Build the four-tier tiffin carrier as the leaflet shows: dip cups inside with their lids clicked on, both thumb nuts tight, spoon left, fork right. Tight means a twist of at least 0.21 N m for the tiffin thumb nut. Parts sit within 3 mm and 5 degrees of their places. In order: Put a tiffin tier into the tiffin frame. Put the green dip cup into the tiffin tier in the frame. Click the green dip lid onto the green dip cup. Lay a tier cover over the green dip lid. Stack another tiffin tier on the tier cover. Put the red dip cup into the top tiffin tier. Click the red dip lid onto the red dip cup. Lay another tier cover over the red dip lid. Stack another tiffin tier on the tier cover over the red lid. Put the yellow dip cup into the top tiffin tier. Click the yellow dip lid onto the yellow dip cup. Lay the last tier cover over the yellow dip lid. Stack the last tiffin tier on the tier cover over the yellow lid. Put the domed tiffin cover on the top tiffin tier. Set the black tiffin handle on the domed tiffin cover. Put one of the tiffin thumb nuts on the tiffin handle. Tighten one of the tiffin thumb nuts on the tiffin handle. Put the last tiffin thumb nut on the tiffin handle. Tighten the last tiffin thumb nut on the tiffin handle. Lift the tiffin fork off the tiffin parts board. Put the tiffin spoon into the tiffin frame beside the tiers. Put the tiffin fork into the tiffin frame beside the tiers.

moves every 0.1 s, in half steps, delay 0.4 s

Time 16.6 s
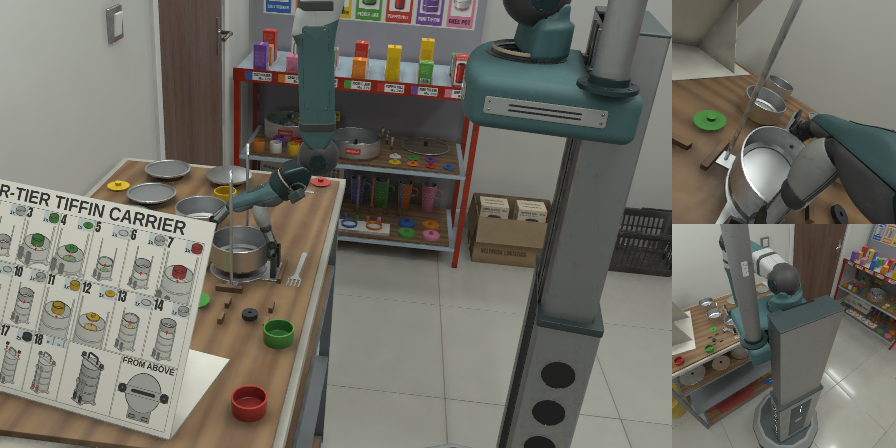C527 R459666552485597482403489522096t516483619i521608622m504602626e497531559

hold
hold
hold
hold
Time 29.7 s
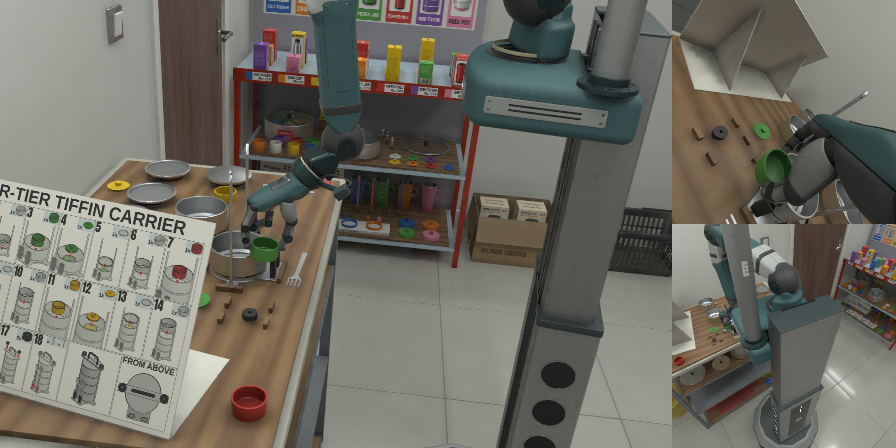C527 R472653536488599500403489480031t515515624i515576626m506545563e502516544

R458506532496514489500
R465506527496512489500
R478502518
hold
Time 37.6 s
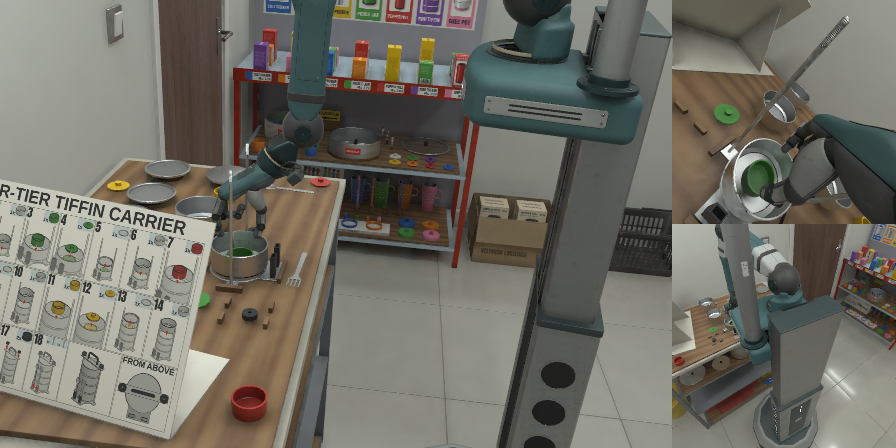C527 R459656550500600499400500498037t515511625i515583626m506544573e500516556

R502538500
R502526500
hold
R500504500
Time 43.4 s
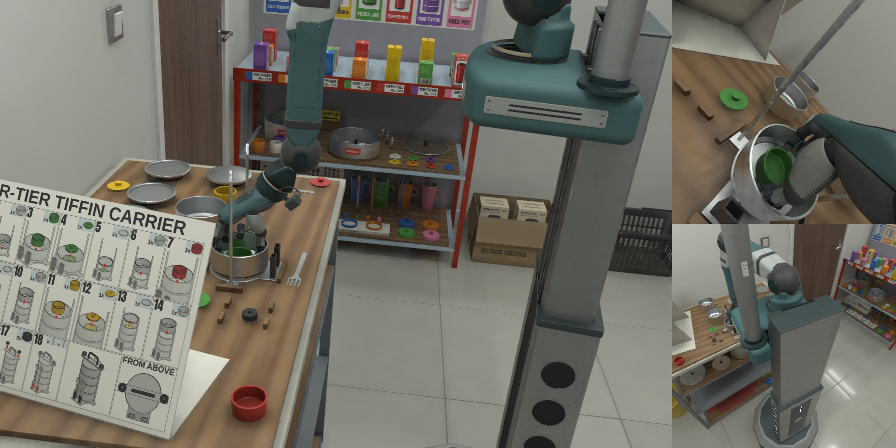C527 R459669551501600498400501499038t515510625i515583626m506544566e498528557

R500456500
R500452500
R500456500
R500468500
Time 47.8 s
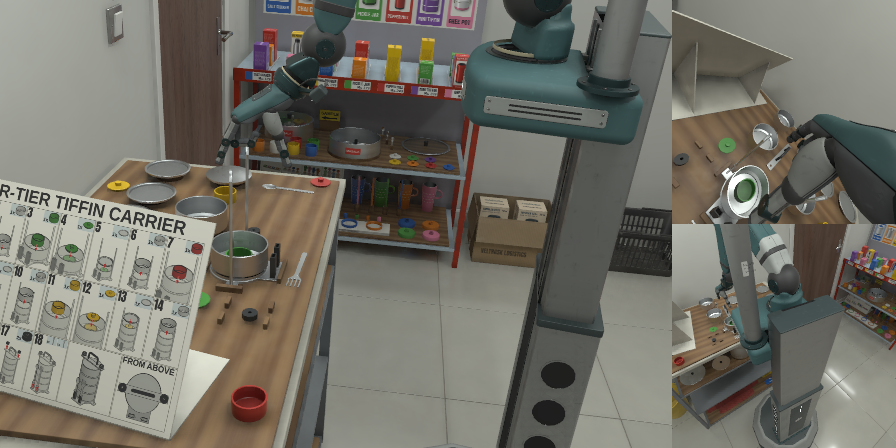C527 R467614542500600498400499492072t515488623i515606623m506544574e523478553

R531422462500488498500
R523440470500490498500
R512468482500494498500
R504488491
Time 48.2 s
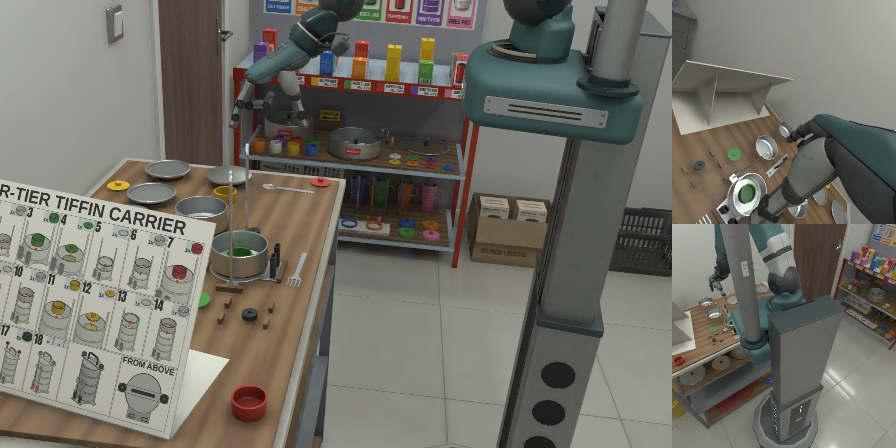C527 R474594535500600498401500485072t515488623i515606623m506544574e543464552

hold
hold
hold
B500500498
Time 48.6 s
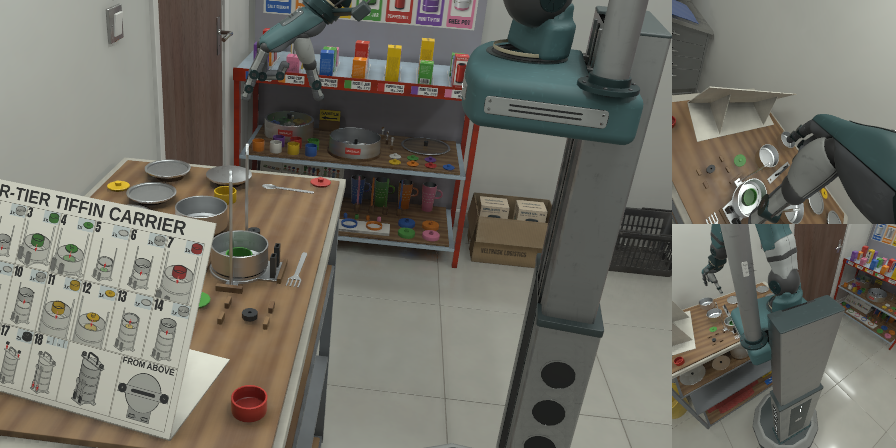C527 R479581530501600498402501478072t515488623i515606623m506544574e557458553

B500500488
B500500470
B500500452
R499500504 B500500441
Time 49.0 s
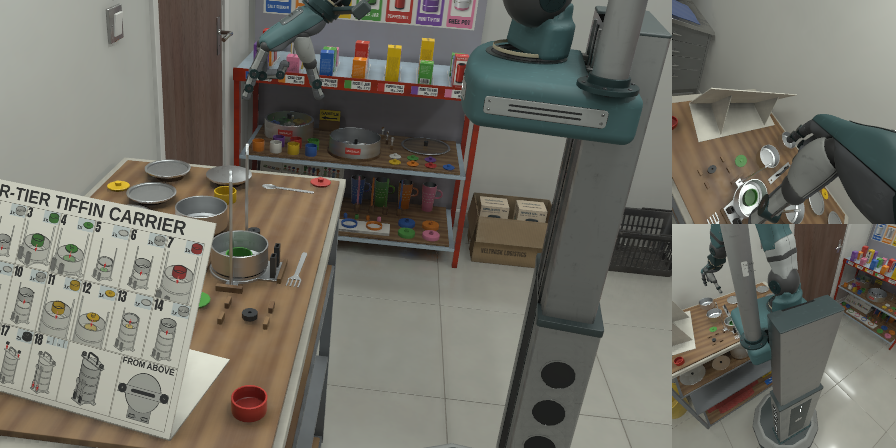C527 R479581529501600498402501478072t515488623i515606623m506544574e557458553

B500500440
B500500449
B500500465
B502500485
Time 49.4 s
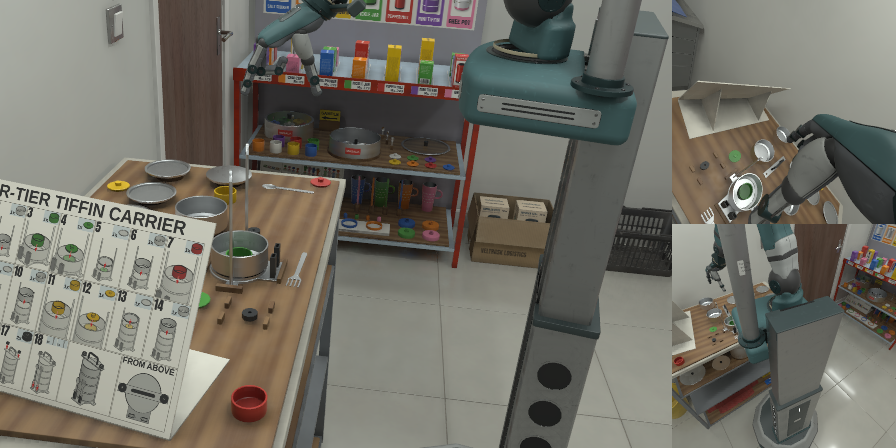C527 R477581538501600498401501486072t515488623i515606623m506544574e557458556

R500500498 B511500498
B526500502
B540500501
B545500500
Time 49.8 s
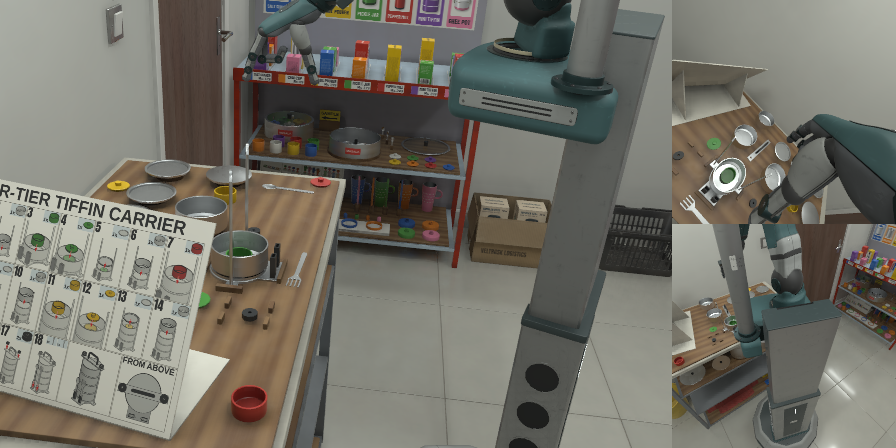C527 R476581556501600498400501500072t515488623i515606623m506544574e557458562

B541500500
B528500500
B511500497
B501500484
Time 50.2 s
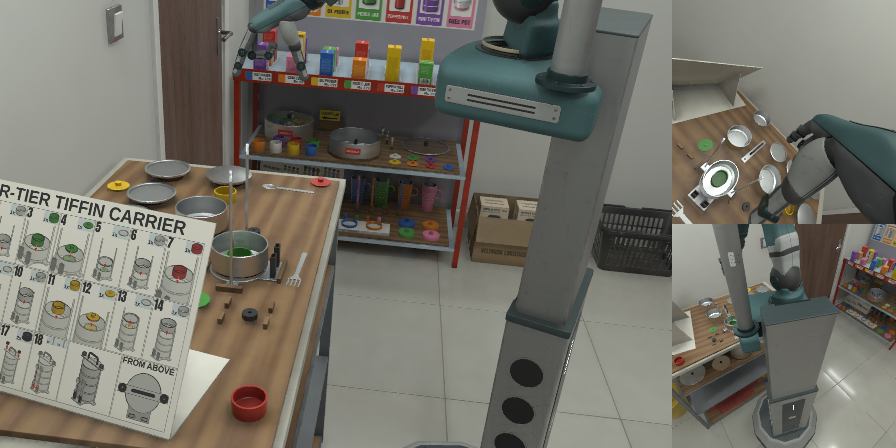C527 R469581560501600498400501500072t515488623i515606623m506544574e549458566

B499500467
R499500504 B500500453
B500500451
B500500461
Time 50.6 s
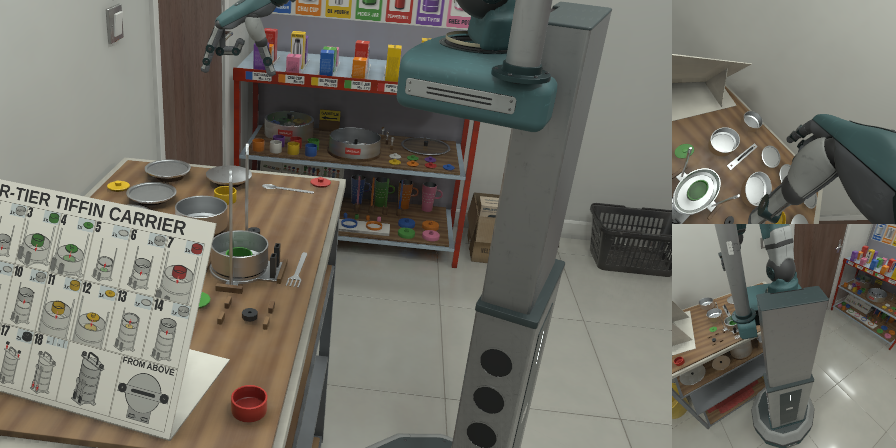C527 R456582566501600498400501501072t515488623i515606623m506544574e538458572

B500500480
hold
R500500498
hold
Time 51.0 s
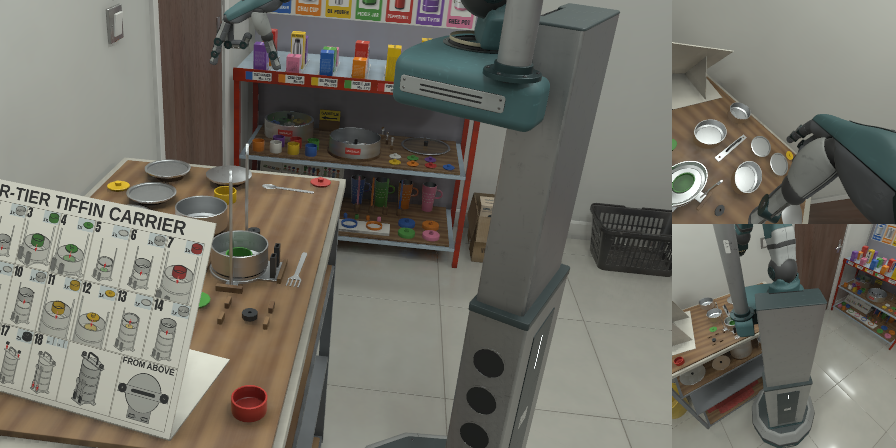C527 R457581580501600498401501512072t515488623i515606623m506544574e539458576

hold
hold
hold
hold
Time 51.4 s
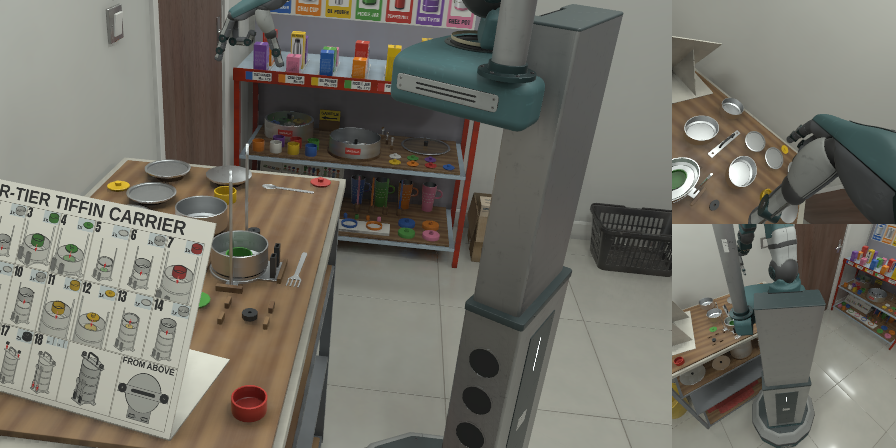C527 R459581584501600498401501516072t515488623i515606623m506544574e540458577

hold
hold
hold
hold
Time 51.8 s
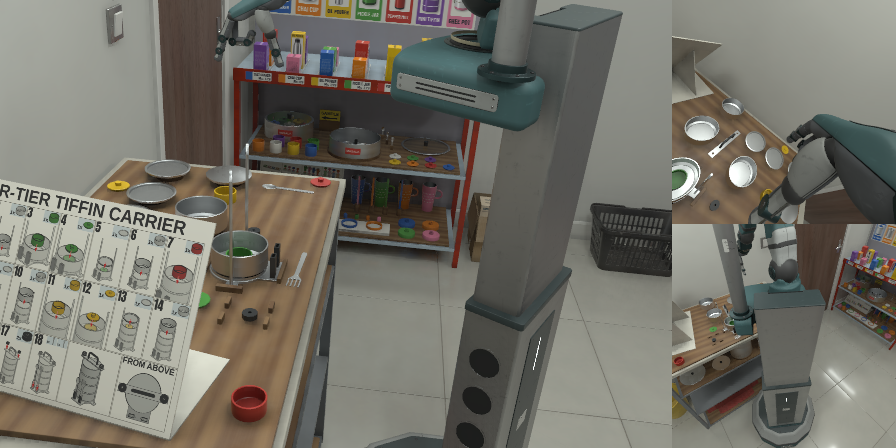C527 R459581584501600498401501515072t515488623i515606623m506544574e540458577

R500502500
R500508500e500508500
R500516500e500516500
R500524500e502526500
R500532500e502534500
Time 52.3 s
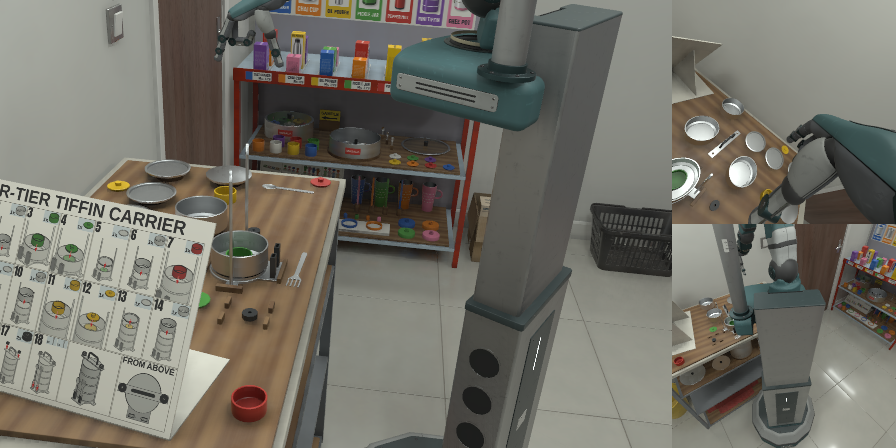C527 R458581584501600498401501515072t515488623i515606623m506544574e540458577

R500542500e500542500
R500550500e496546501
R500556500e489548502
R500550500e494546501
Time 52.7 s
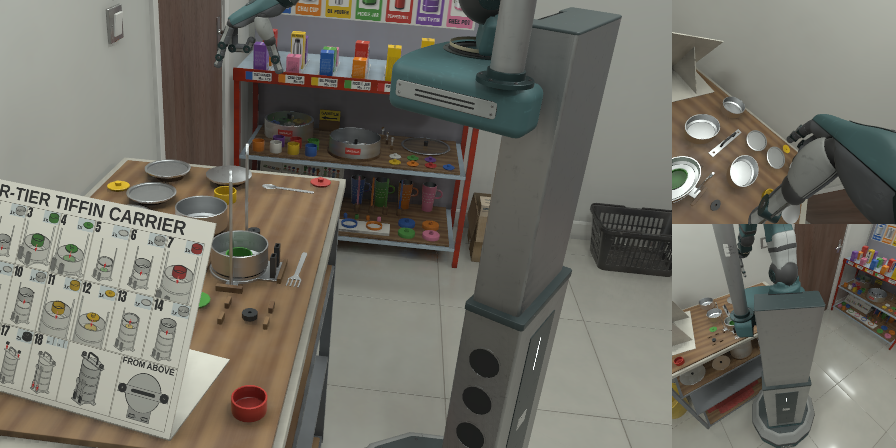C527 R458586584501600498401501515072t515488623i515606623m506544574e540463577

R500544502e500544500
R500544500e500544500
R502546500e498544500
R500542500e502542500
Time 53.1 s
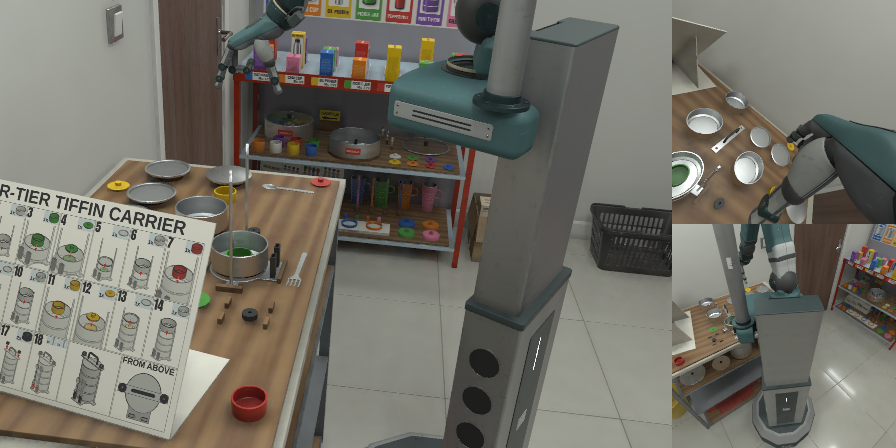C527 R458597583501600498401501515072t515488623i515606623m506544574e538473577

R500542502e502544500
R500540500e502544500
R500540500e502542500
R500542500e500542500
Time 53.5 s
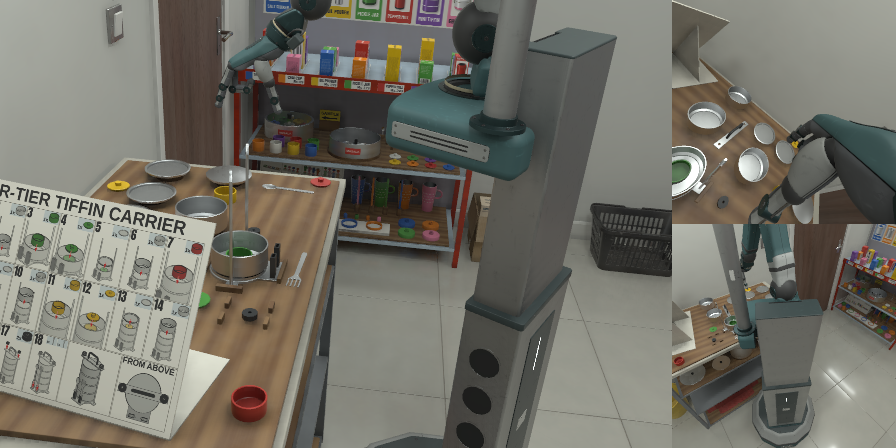C527 R459606584501600498401501515072t515488623i515606623m506544574e538482578

R500544500e500544500
R500544500e500544500
R500542500e502544500
R500544500e500544500
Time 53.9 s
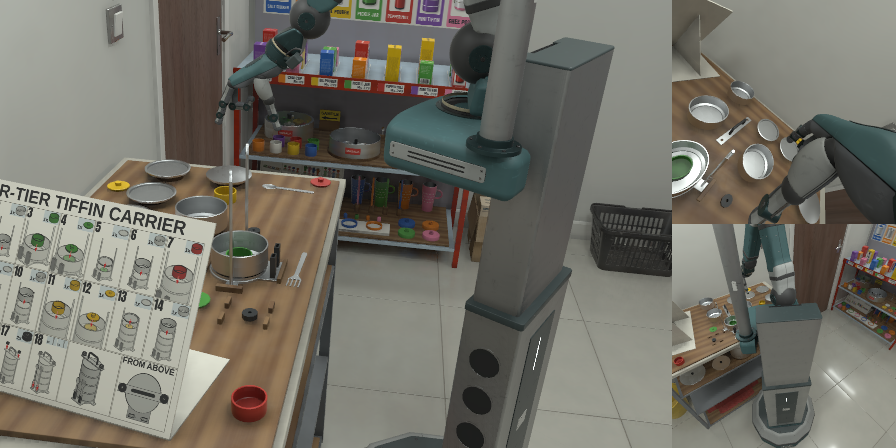C527 R458615584501600498401501515072t515488623i515606623m506544574e538491577

R500546500e498544500
R500542500e500542500
R502542500e502542500
R502542500e502542500
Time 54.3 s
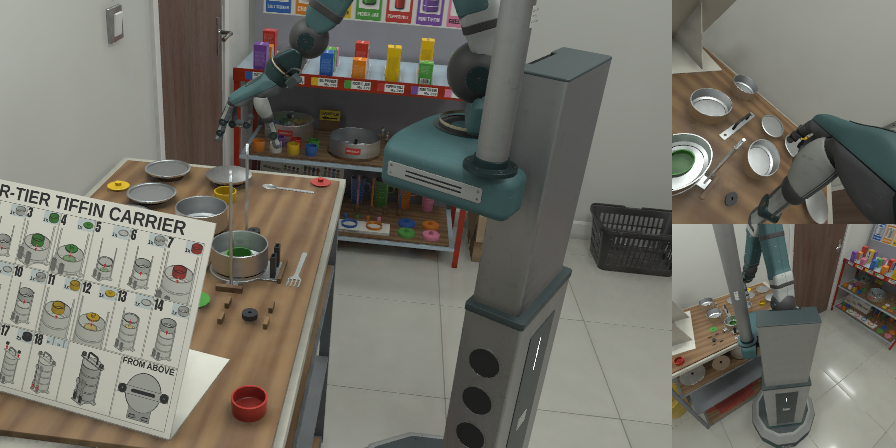C527 R458624583501600498401501515072t515488623i515606623m506544574e538500577

R500542500e502544500
R500542502e502544500
R500544500e500544500
R500542500e500544500
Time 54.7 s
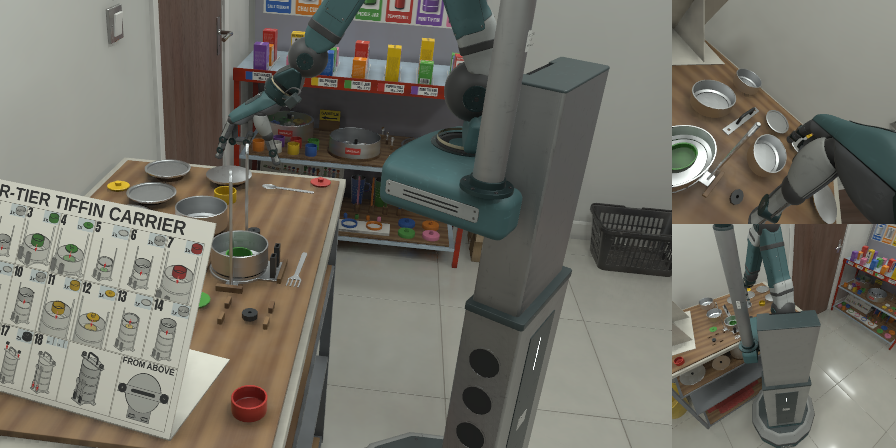C527 R459633583501600498401501515072t515488623i515606623m506544574e538509577

R500542500e500542500
R500542500e500542500
R500538500e504542499
R500530500e513540499
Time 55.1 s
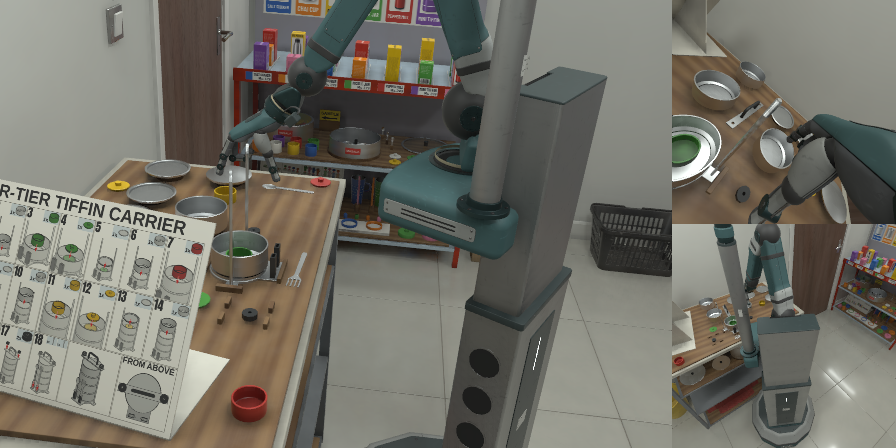C527 R459641583501600498401501515072t515488623i515606623m506544574e538516577

R500520500e511528498
R502512500e502514500
hold
hold
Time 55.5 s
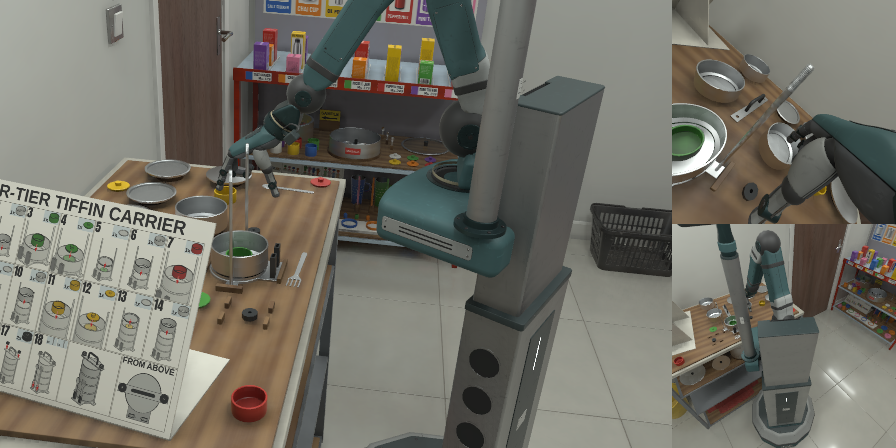C527 R458649583501600498401501515072t515488623i515606623m506544574e539524577

hold
hold
hold
hold
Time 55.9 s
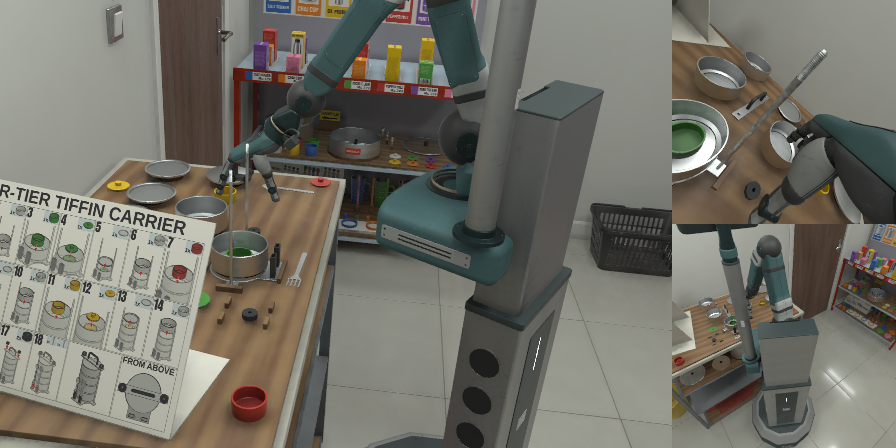C527 R459651584501600498401501515072t515488623i515606623m506544574e540528577

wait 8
R493486503510486492500t500515501i500483500
R485470503518470483500t500516501i500482498
R482454500525452477500t500514499i500484495
R480444496529440471500t500509494i501486484
R482436488529432467500t501511486i501489486
R486434481526430467500t501511484i501490489
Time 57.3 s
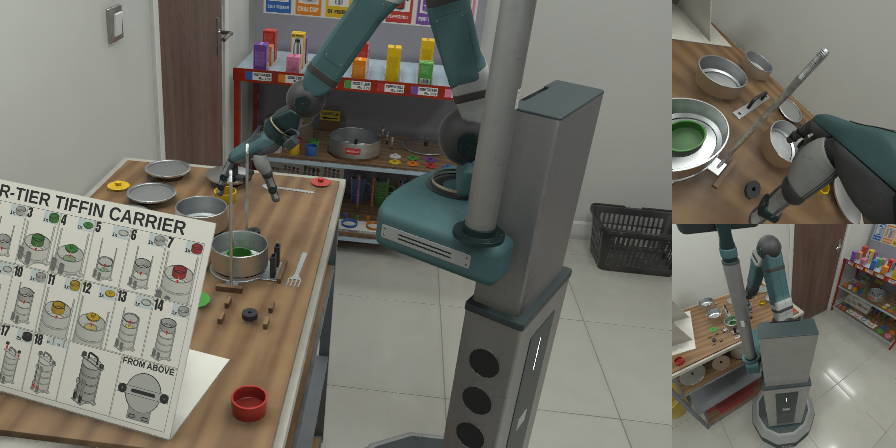C527 R458650584503600500401503512067t515490624i515602624m506544574e540528577

R489434475521430468500t501510488i501491497
R495434468519430469500t501512494i501494500
R498436461515428468500t500508498i500498500
R499436455513426468500t500501499i501497499m500500499
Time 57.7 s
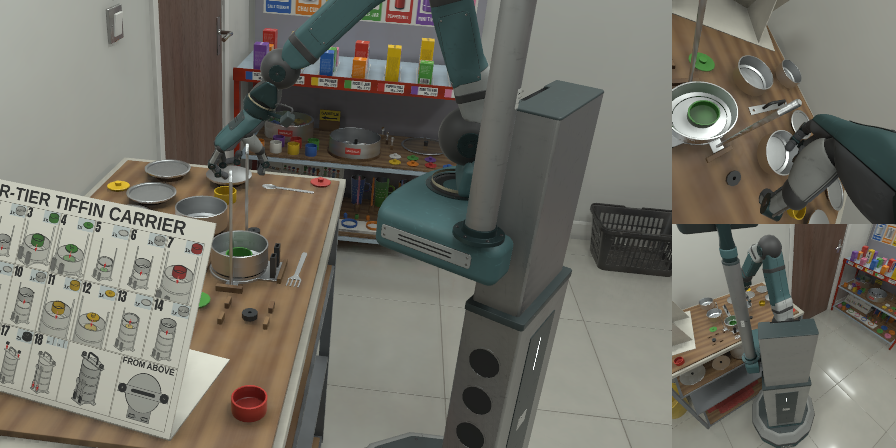C527 R455638584518595527408526470034t516511616i516577609m506544574e541527576

R503440449511426468500t500499500i500499500m500500501
R506444444509428469500t501500500
R507450438505426468500t501502500m500500501
R508456432505426468500t500501499i500498499
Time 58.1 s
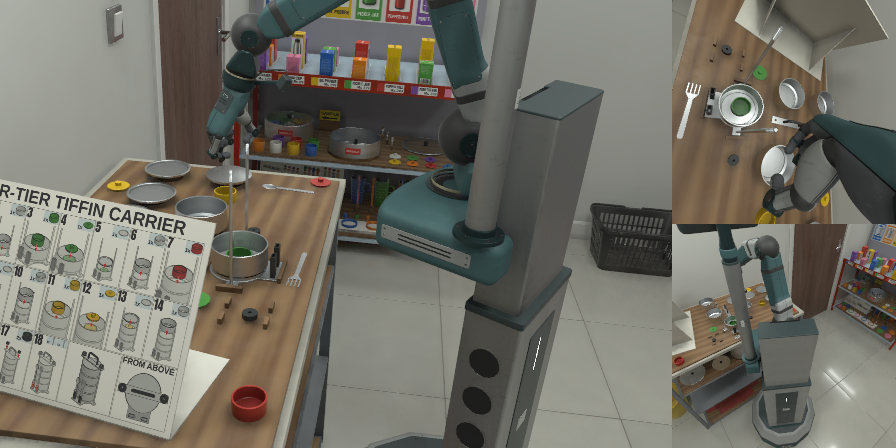C527 R454625579519587546436547439020t517522607i517570608m506544574e540528574

R509466428503426468500t500503499i501496499m500500497
R510476424501426467500t500502500i500500499m500500499
R511488422499426467500i500501500
R507502422497426469500m500500501
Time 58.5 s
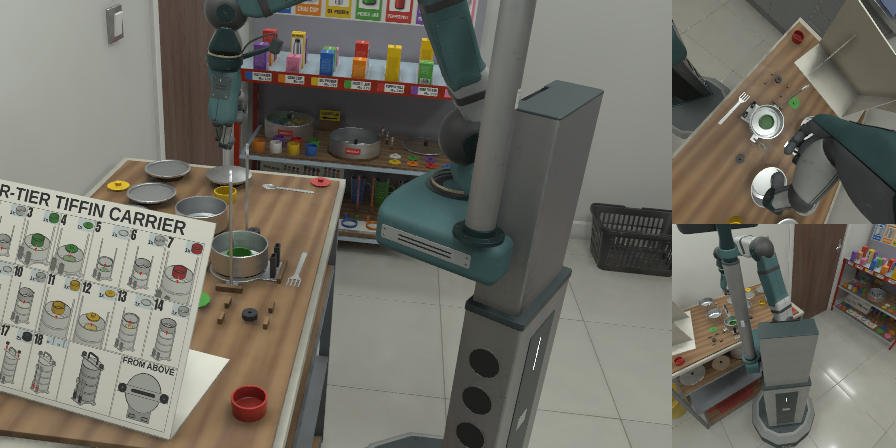C527 R455612567506580560494560421019t517523607i517569608m506544575e534530569

R505520421495426468500i500501501m500500501
R500536422493428468500
R496560425491428467500
R488580430487428466500
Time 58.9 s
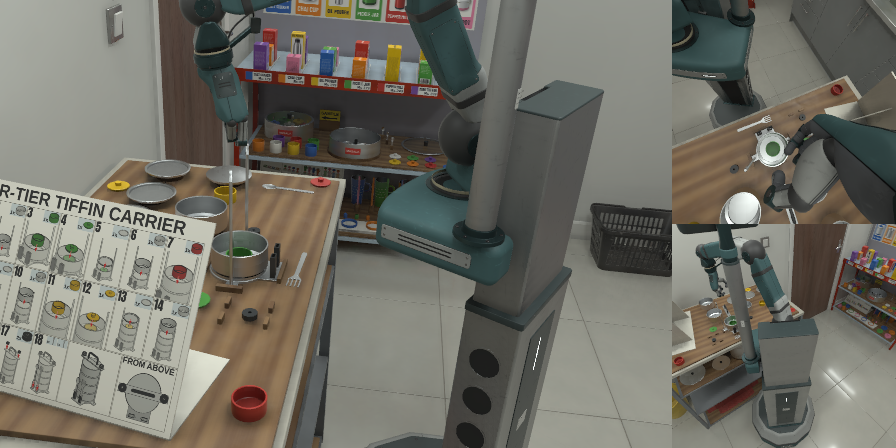C527 R456607553493580560541557429016t517525606i517568607m506544573e529533564

R482600439484432468500
R476614448482438470500
R472622459480444471500
R470626469479448473500
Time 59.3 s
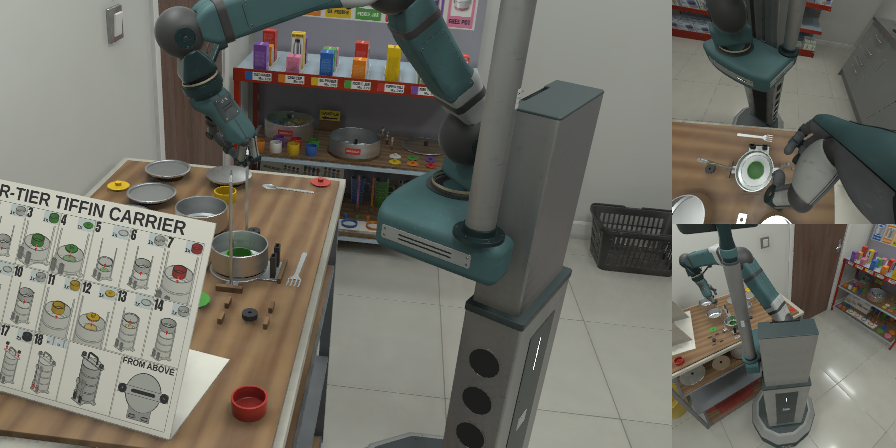C527 R456614536483585549583540461016t517525606i517569608m506544574e519541554

R468626477478454477500
R469622483478460479500
R472604490481468484500
R478578495486478489500
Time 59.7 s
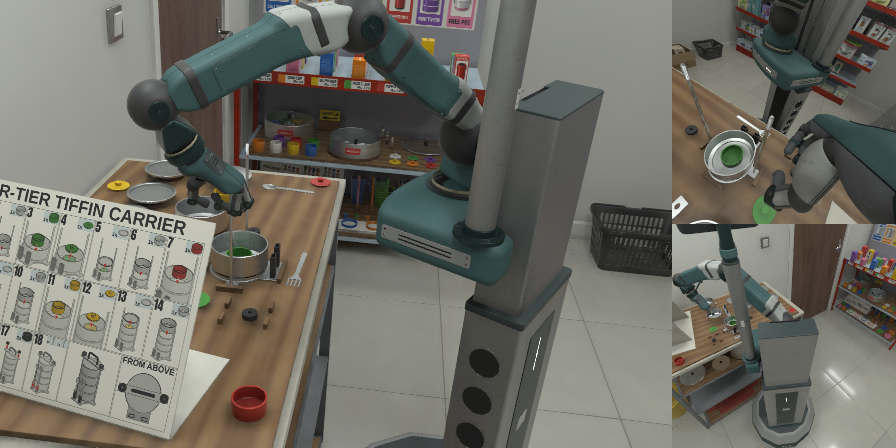C527 R452637524485594531599516500016t517525606i517569608m506544574e506556543

R488540499491488494500
R496512501496496499500
hold
hold
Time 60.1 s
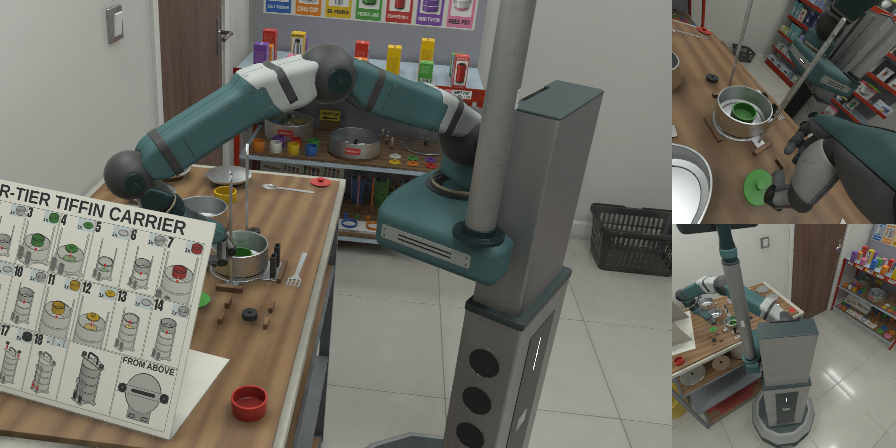C527 R445664519496599513596501529016t517525606i517569608m506544574e494580538

hold
R500500500
hold
hold
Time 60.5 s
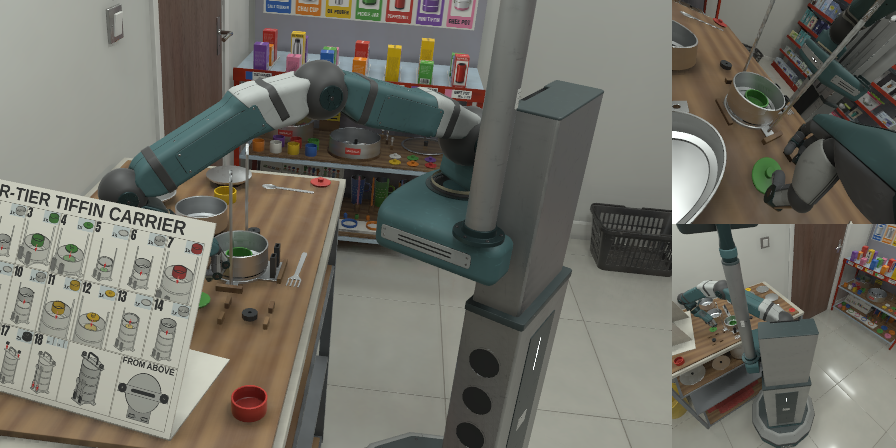C527 R444667519497599510595500532016t517525606i517569608m506544574e494581538

R500522500
R500544500
R500548500
R500536500
R500518500
hold
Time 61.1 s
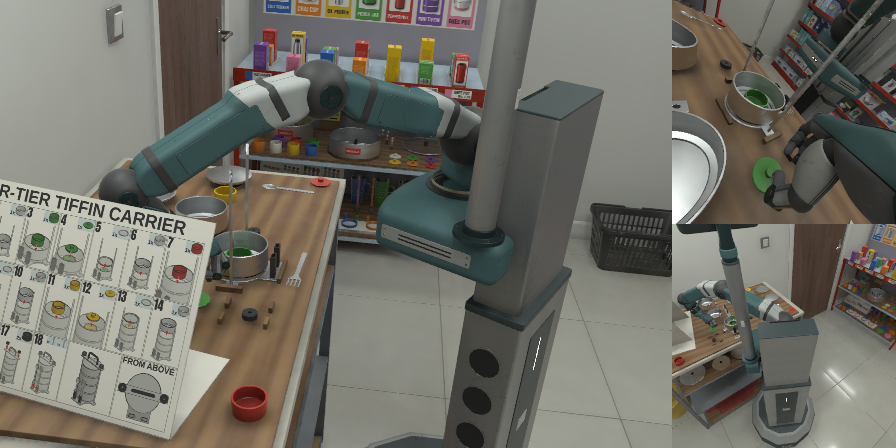C527 R444670519497599510595500532016t517525606i517569608m506544574e493584538

R500502500
Rt500505500i500495500
hold
hold
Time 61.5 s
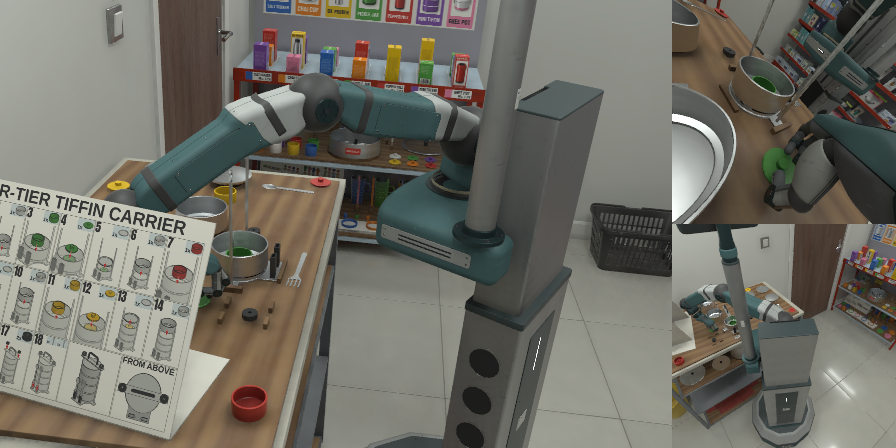C527 R444676519497599510595500532016t517525606i517569608m506544574e492587537

Ri500495500
hold
Rt500497500i501495500
Ri501495500
hold
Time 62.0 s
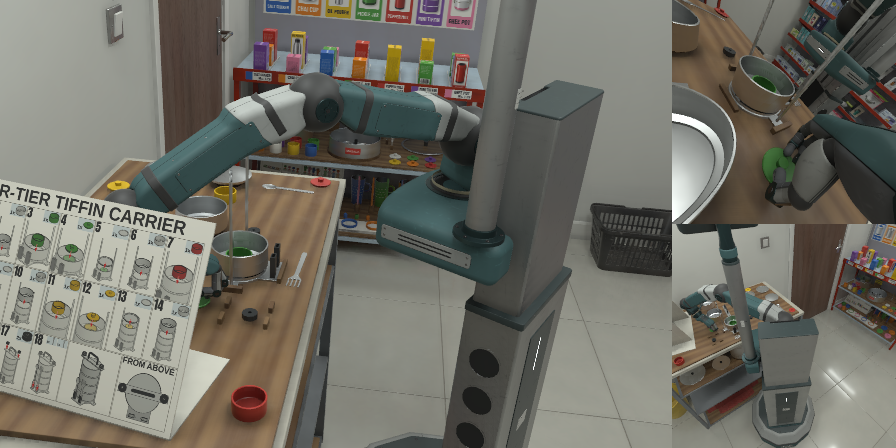C527 R444676519496599510595500532011t517529606i518565608m506544574e492586537

Ri500496501
Ri500496501
Ri500496501
Ri500495500
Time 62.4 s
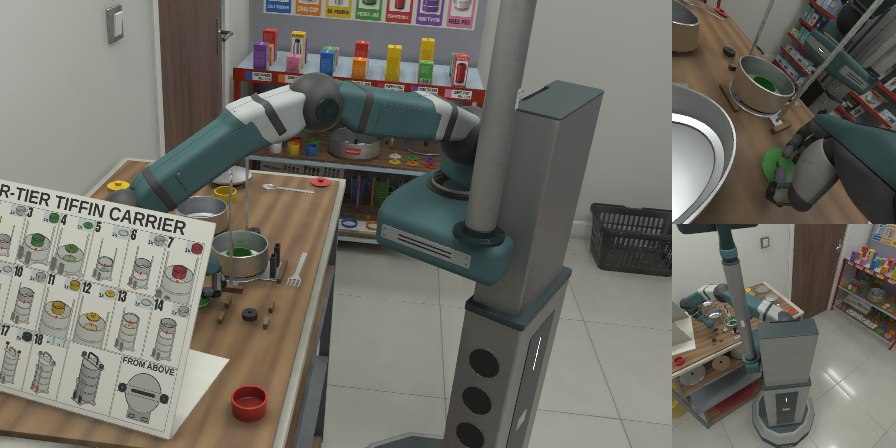C527 R444676519496599510595500532009t517527606i519559607m506544574e492586537

Rt500502500i500500499
Rt500504499i500499498m500500497
hold
Rt500503499i500497499m500500497
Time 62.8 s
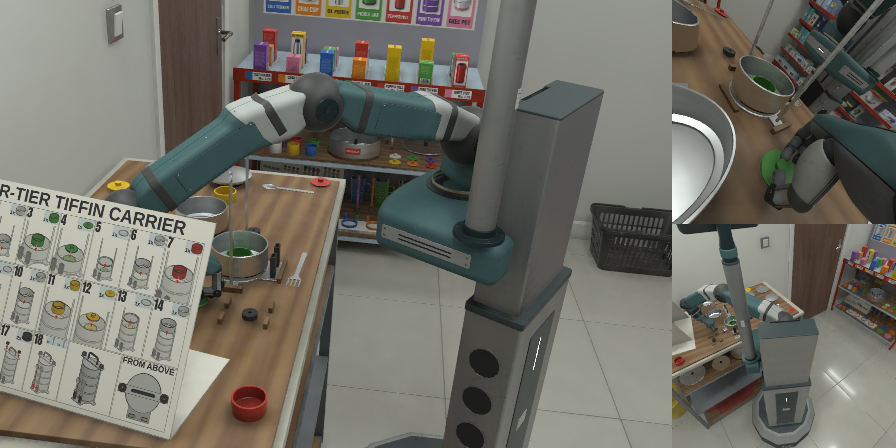C527 R444676519496599510595500532008t517526606i519555608m506544574e492586537

Rm500500497
Rm500500497
hold
R500498500m500500497
R500490500
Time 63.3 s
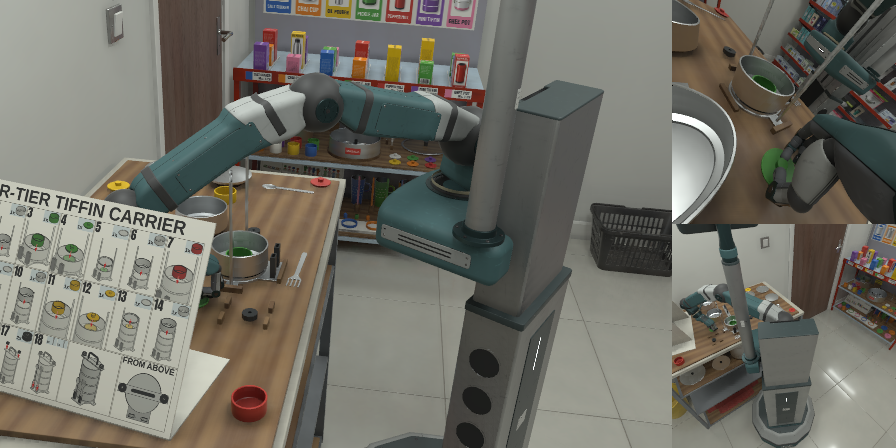C527 R444676518496599510595500532006t517529606i519555607m507544571e492586537

R500478502502504502500i501496498m500500497
R499462506505510507500
R496450511509524516500
R492440519516542528500
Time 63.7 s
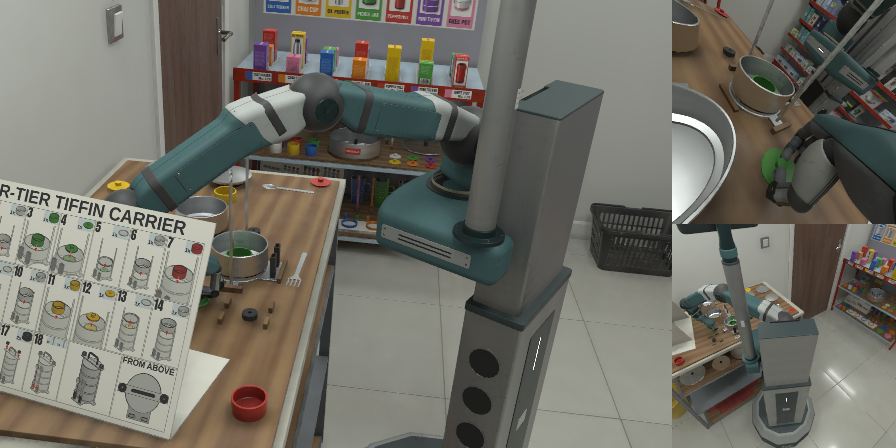C527 R444676518496599510595500532005t517529606i519555608m507544568e492586537

R493438525522556533500
R494442527521564535500
R494452529519568535500
R495458532517570534500
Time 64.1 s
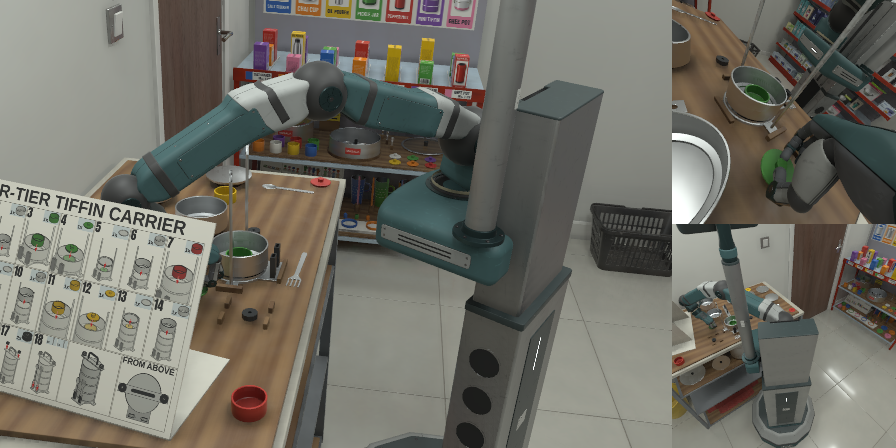C527 R444669520492599514597505524005t517529606i519555608m507544565e494580538

R497464532516570532500
R500468531514572530500
R500474531512574529500
R501478533508574528500
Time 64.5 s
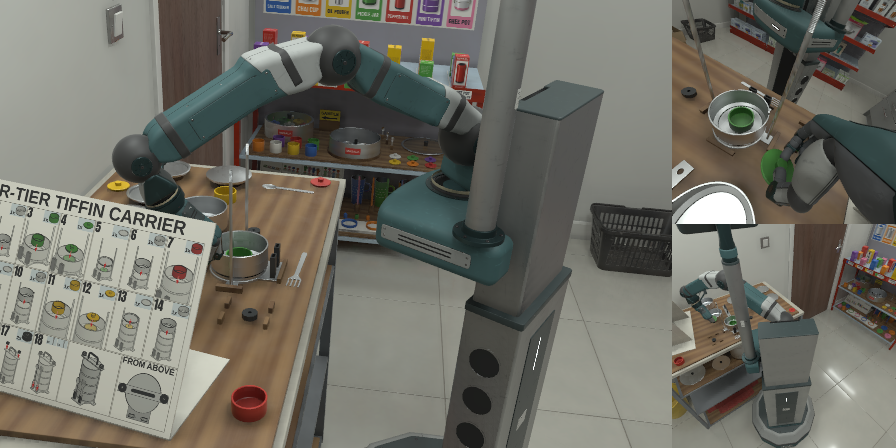C527 R441656527478590538592532479005t517529606i519555608m507544565e500564545

R503482533507574526500
R505484532505574526500
R508490530501574525500
R510494531499576524500
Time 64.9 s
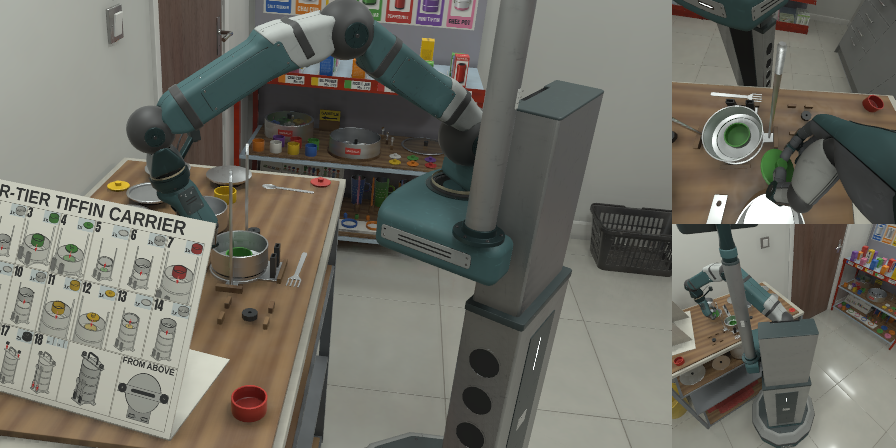C527 R441650534484581556562553442005t517529606i519555608m507544565e505555550

R512498531497576524500
R514500530495574523500
R516504528491570523500
R517508526489568522500
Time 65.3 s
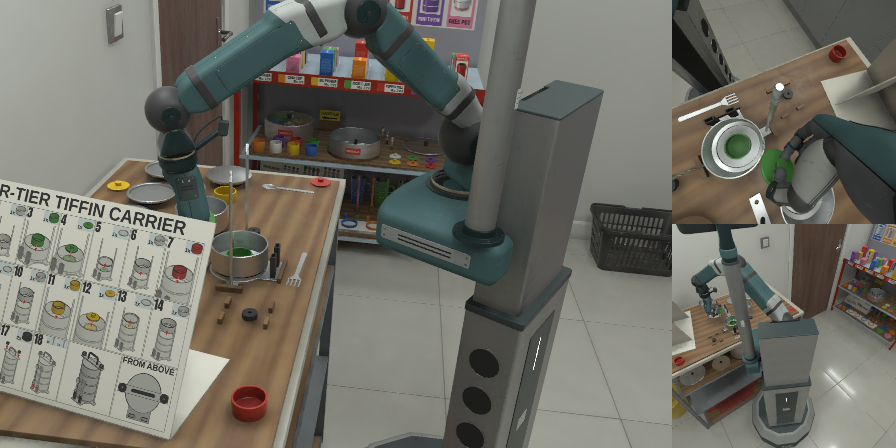C527 R443647539499578562520561424005t517529606i519555608m507544565e509549554

R517510524487564522500
R518512520485562521500
R521516519483562523500
R523520517480564526500
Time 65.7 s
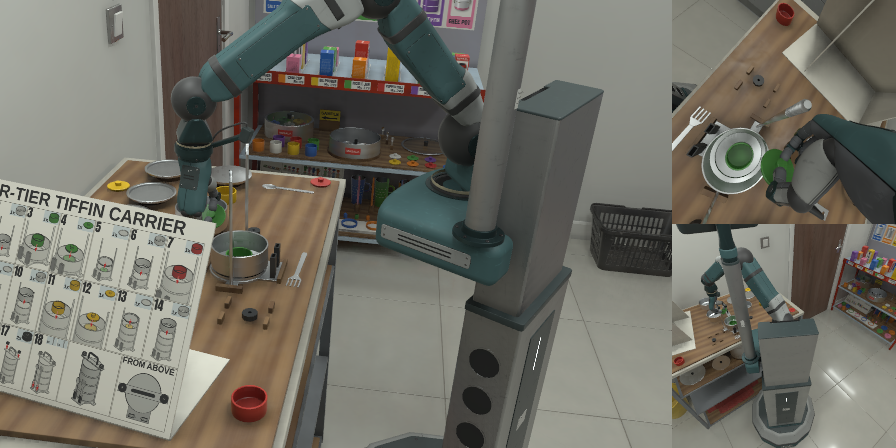C527 R446648545518582555468558425005t517529606i519555608m507544565e515542560

R523520517478560526500
R522520513477554524500
R519520508479544522500
R515518507482536519500
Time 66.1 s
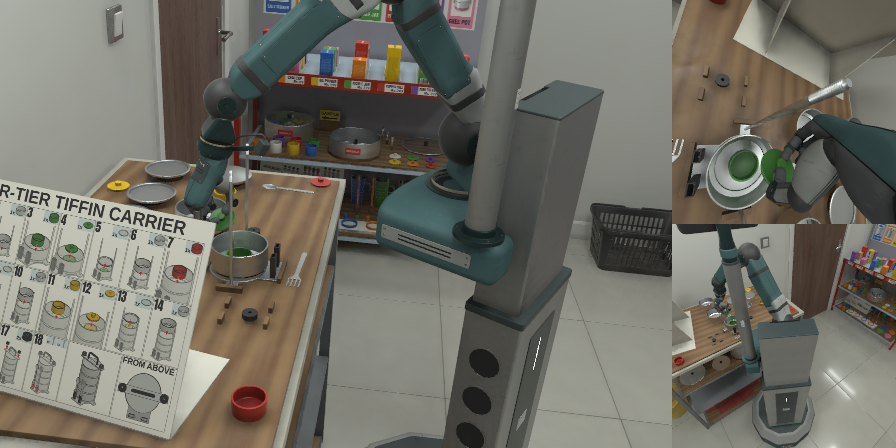C527 R451651549525591533425540447005t517529606i519555608m507544565e525535565

R513516505482532519500
R514518503480532518500
R514518503480528518500
R510516502482524517500
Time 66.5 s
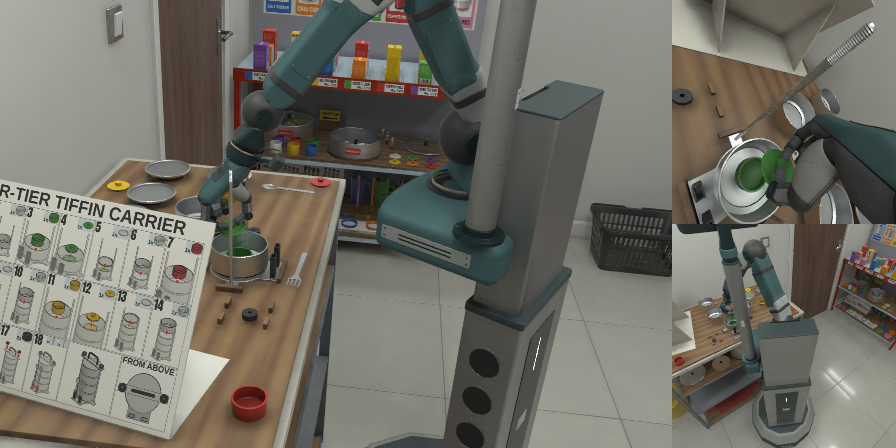C527 R455656551517598510406519474005t517529606i519555608m507544565e530532567

R508512502485518511500
hold
R502500500498502502500
R500500500
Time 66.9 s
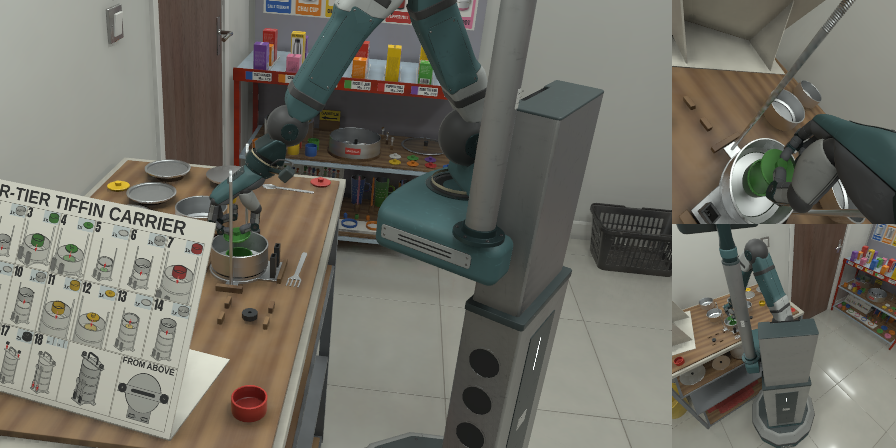C527 R457659551505600494400505493005t517529606i519555608m507544565e530532568

R500500500
hold
hold
hold
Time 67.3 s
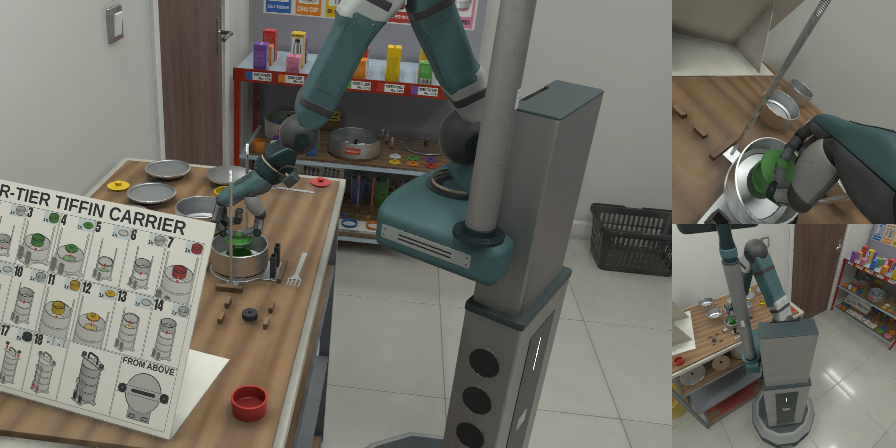C527 R457660551501599488400501499005t517529606i519555608m507544565e530532568

R500512502501500506500
R499526504499500512500
R501534504
R502536502499500504500
R500530502
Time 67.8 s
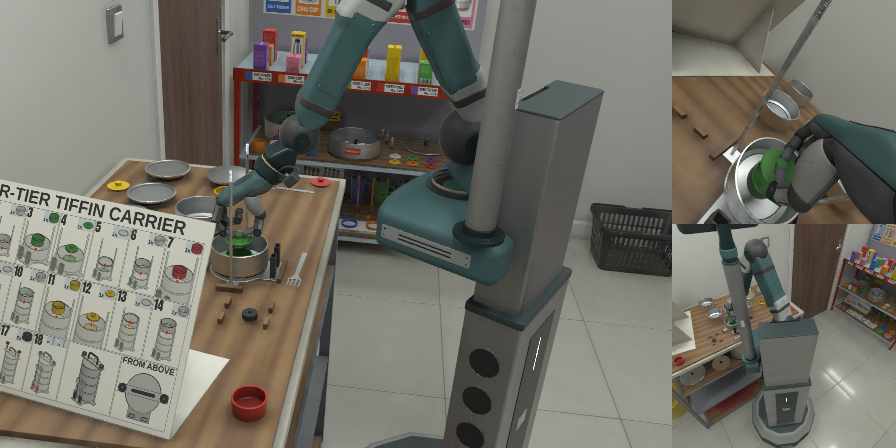C527 R457660551501599488400500499005t517529606i519555608m507544565e529532568

R500522500
R500518500
R500522500
hold
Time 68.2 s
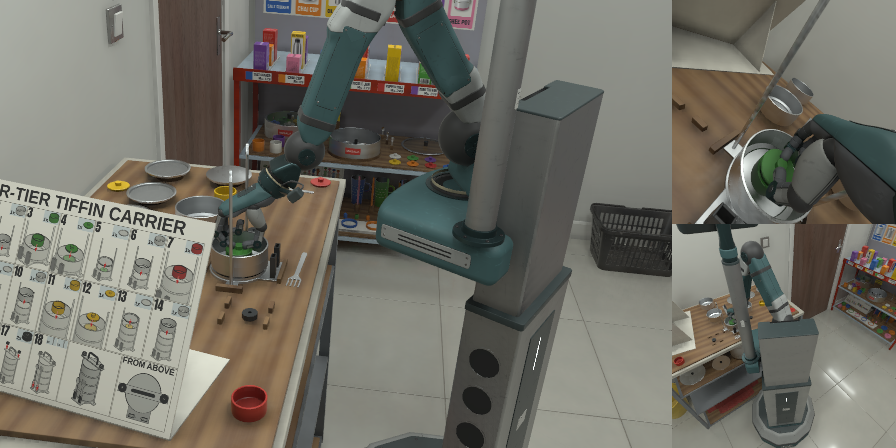C527 R457668551495599488400495499005t517529606i519555608m507544565e522536567

hold
R500512502
R500504500500500500500
R500498500
